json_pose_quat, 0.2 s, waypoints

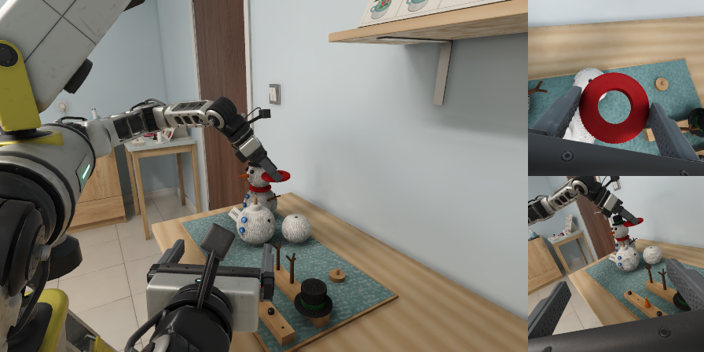R 285 -179 269, 41 91 -7, 91 -41 -5, 110. L 520 186 248, 61 -16 -77, -25 -97 0, 77. Base. Camera 205 -544 498, 35 89 -31, 93 -37 -2
{"right": {"position": [0.285, -0.179, 0.269], "rotation": [0.385, -0.623, -0.382, -0.563], "gripper": 0.110}, "left": {"position": [0.520, 0.186, 0.248], "rotation": [0.043, 0.934, -0.119, 0.333], "gripper": 0.077}, "base": [0.000, 0.000, 0.000]}

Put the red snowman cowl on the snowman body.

{"right": {"position": [0.285, -0.179, 0.270], "rotation": [0.385, -0.624, -0.382, -0.563]}, "left": {"position": [0.502, 0.232, 0.211], "rotation": [0.015, 0.941, -0.041, 0.335], "gripper": 0.067}}
